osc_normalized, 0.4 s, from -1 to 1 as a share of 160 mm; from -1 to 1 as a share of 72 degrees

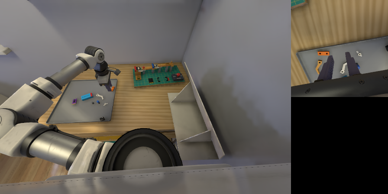R 670 202 99, 0 0 -100, -100 -4 0, 31. Base. Head -3 54. Camera 243 -4 571, 58 -3 -81, -6 -100 0

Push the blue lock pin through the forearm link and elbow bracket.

[-0.269, 0.440, -0.170, -0.003, -0.004, -0.011, 0.44, 0.000, 0.000, 0.000, 0.000, 0.000]
